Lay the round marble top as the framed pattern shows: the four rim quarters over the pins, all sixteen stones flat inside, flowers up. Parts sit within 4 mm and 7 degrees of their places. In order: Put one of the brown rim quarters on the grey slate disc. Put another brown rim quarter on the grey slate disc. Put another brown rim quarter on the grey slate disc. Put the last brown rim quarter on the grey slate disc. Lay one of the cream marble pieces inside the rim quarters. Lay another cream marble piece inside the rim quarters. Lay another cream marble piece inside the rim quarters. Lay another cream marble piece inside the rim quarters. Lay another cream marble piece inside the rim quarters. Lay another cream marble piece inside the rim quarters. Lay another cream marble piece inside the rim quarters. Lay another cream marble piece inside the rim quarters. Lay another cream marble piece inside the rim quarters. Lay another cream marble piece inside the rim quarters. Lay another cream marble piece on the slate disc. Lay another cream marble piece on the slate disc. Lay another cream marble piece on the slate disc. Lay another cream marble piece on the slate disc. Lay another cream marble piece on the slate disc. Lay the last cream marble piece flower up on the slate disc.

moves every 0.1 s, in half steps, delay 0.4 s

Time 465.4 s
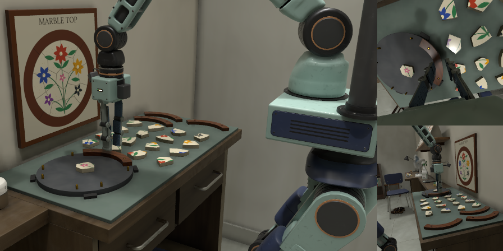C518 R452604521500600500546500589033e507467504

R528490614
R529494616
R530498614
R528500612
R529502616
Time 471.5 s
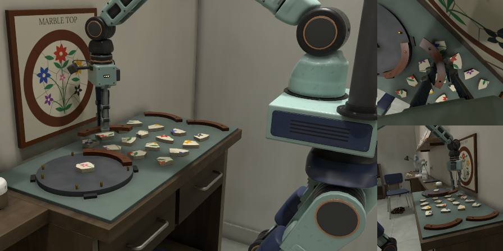C518 R437601546500600500449500586024e506479526

R457508420498466502500
R465508440500476502500
R477506461500484502500
R488504477500490500500
R495500493
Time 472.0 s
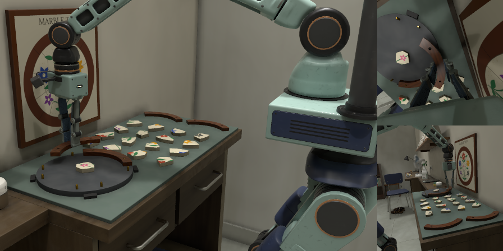C518 R422603517500600500418500557024e497488513

R498502498
hold
hold
hold
R496500497
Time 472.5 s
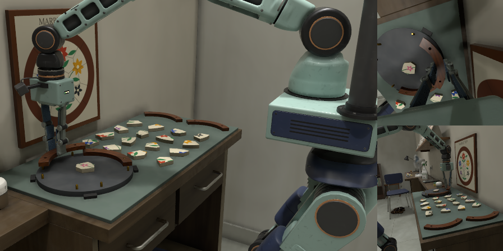C518 R416605507500600500411500545024e494493509

R493502494500498500500
R491506494
R493508496
R496508499
R500510500
R500510500
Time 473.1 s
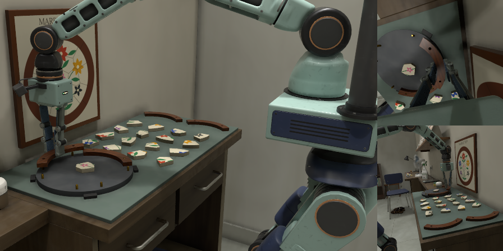C518 R415605506500600500410500544024e494494508

R500510500
R500510500
R500508500
hold
R500502500500500500510
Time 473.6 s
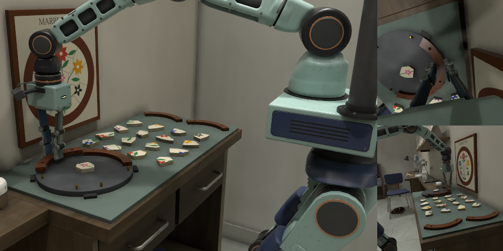C518 R415608506500600500410500544024e493496508

R500502500500500500509
hold
hold
hold
hold
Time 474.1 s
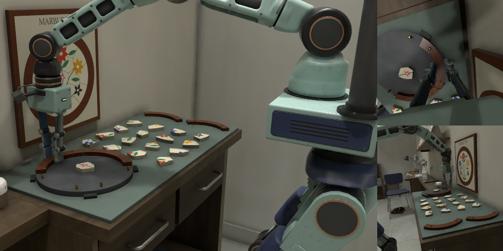C518 R415609506500600500410500544029e492497508

R500490500
R500482500
R500476500
R504478503
R515484515500506500500
R532490531500514500505
R553490550500522500500
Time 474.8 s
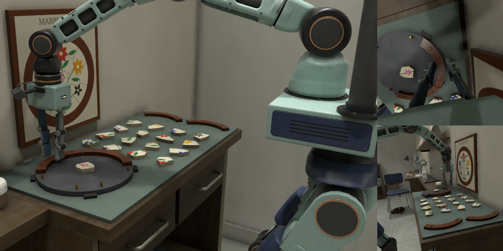C518 R415607506500600500410500544033e493496508

R569488563500528500500
R582488576500534500500
R591490584498538498500
R595492587498540498500
R593492586500540498500
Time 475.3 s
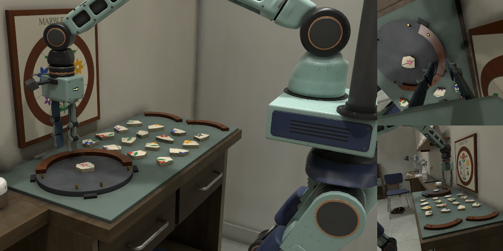C518 R423603514500600500416500555038e497487512

R593494584500538498500
R595496585500538500500
R595498587500538500500
R595498587498538498500
R593500586498540498500
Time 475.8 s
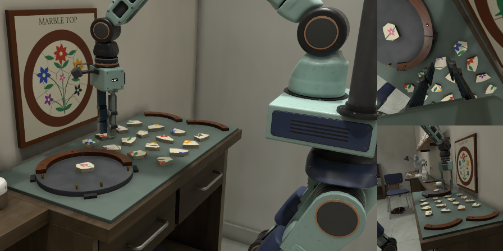C518 R450600539499600500445500583038e512468524

R594502589500540498500
R596504589500540498500
R595504587500538500500
R595506587500538500500
R595508587500538498500
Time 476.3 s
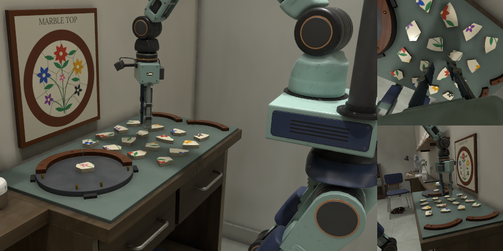C518 R473600560499600499475500597038e522463532

R595510587500540498500
R595510587500540500500
R590510582500536500500e531514537
R583512574500534500500
R565510560502528498500
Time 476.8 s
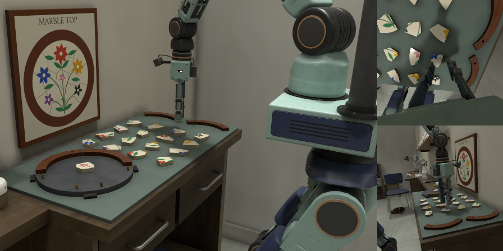C518 R499602584500600500511500599038e533461543

R550508547502520498500
R532506531502514500500
R519506516500508500500
R507502507
hold
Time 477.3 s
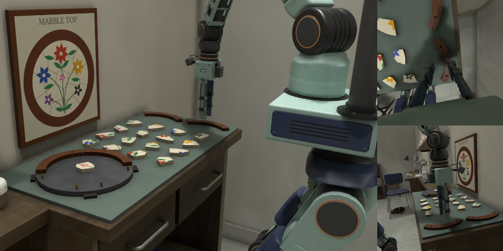C518 R520604604500600500541500591038e542465553

hold
R498516500
R498530502
R498534502
R500526500
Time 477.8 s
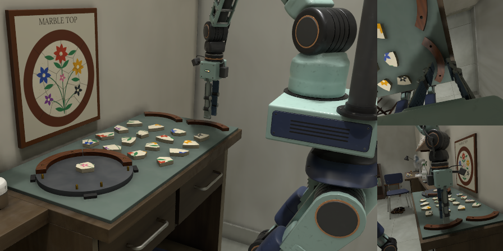C518 R523605607500600500546500589038e544466556

R500516500
R500508500
R500504500
hold
hold
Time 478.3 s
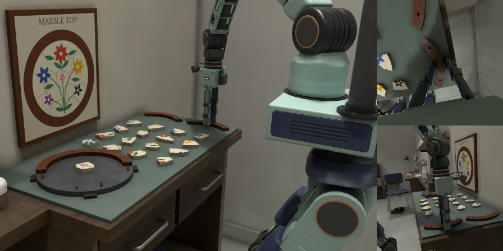C518 R523612607500600500546500589038e543471558

R500500500500500500479
hold
hold
hold
hold
hold
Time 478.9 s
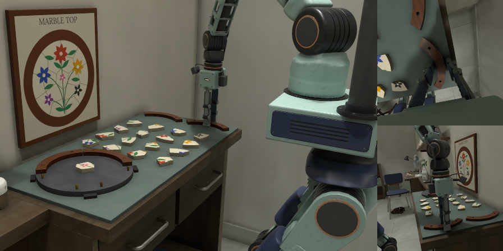C518 R523613607500600500546500589035e543471559

R500498500
R500488500500500500490
R500476500
R500466500
R500464500
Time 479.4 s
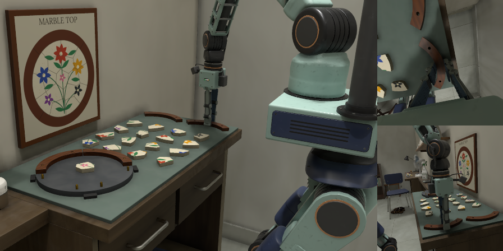C518 R523613607500600500546500589024e542471559

R500472500
R500484500
hold
R500498500
hold
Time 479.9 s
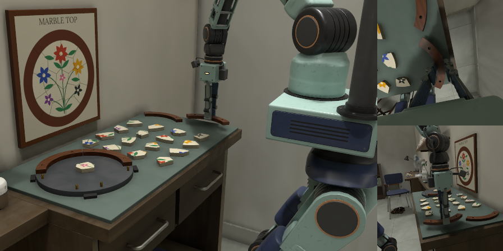C518 R523606608499600500546500589024e544467556

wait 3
R490498480500506500500
R479494455500516500500
R465492430500524500500
R456490414500532500500
R448492395498538500500
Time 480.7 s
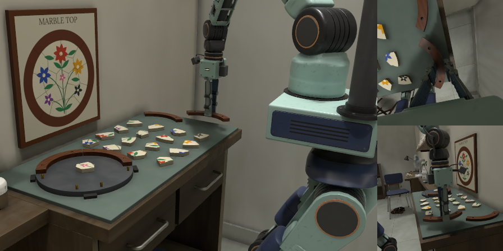C518 R523604608500600500546500589024e544466555

R442492384498540500500
R442494382500542500500
R442494382498542500500
R441496378498542500500
R440496382498542500500
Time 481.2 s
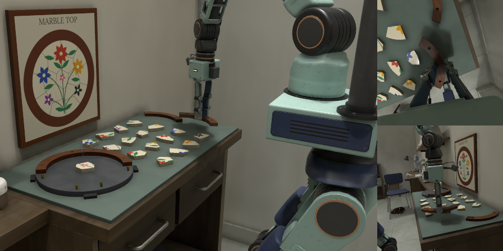C518 R513602588499600500566500575024e537459543

R441498380498544500500
R441500378498544502500
R441502378498542502500
R441502380498542500500
R440504382498542500500
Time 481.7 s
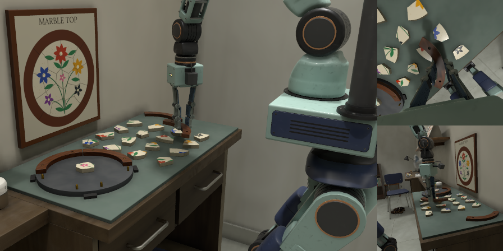C518 R498601555500600501590500544024e525454521

R443506380500544500500e478516398
R443508380500544502500e483520394
R443508380500542502500e489524402
R446508387498540500500e493528413
R451508398498536500500e495528423
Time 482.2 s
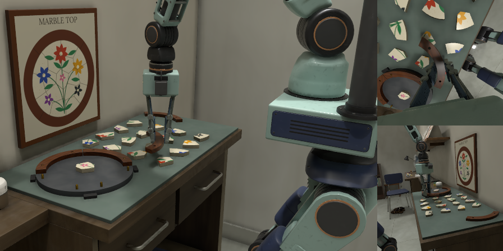C518 R482601523500600500600500505024e518455496

R458508416500530502500e498524438
R468506436500524502500
R480504459498516502500
R489504475498508500500
R496502491
